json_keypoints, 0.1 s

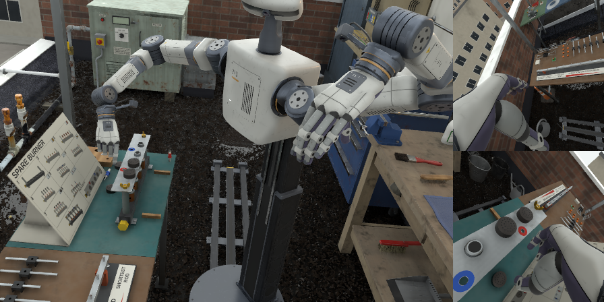R 462 -287 1018, 1 -1 -100, 24 97 -1, 36, tips 15 12 124, 15 82 125, 6 43 74, -10 40 65, -21 40 59. L 348 534 1495, 0 0 -100, -100 0 0, 96, tips 15 12 123, 21 -106 124, 4 -106 125, -13 -107 122, -28 -104 102. Base. Camera 851 939 1832, -51 -69 -52, -84 54 10
{"right": {"points": [461.6, -286.0, 1138.2, 455.6, -313.9, 1018.4, 468.8, -259.8, 1018.1], "thumb": [15.2, 11.8, 124.1], "index": [14.9, 81.7, 125.4], "middle": [6.3, 43.1, 74.1], "ring": [-10.2, 40.4, 65.2], "little": [-21.3, 39.5, 58.9]}, "left": {"points": [347.8, 534.5, 1614.7, 289.8, 534.5, 1494.7, 405.8, 534.5, 1494.7], "thumb": [15.1, 12.0, 123.1], "index": [21.1, -105.7, 124.2], "middle": [4.0, -106.2, 125.3], "ring": [-12.6, -106.9, 121.5], "little": [-28.2, -104.4, 102.2]}, "base": [0.0, 0.0, 0.000]}

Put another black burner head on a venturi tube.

{"right": {"points": [468.5, -295.1, 1110.6, 462.7, -323.1, 990.8, 476.0, -269.2, 990.4], "thumb": [15.3, 11.9, 124.1], "index": [15.0, 81.6, 125.4], "middle": [6.3, 43.4, 73.6], "ring": [-10.2, 40.2, 65.2], "little": [-20.9, 39.6, 59.1]}, "left": {"points": [347.9, 534.4, 1614.7, 289.9, 534.4, 1494.7, 405.9, 534.4, 1494.7]}, "base": [0.1, 0.1, 0.000]}
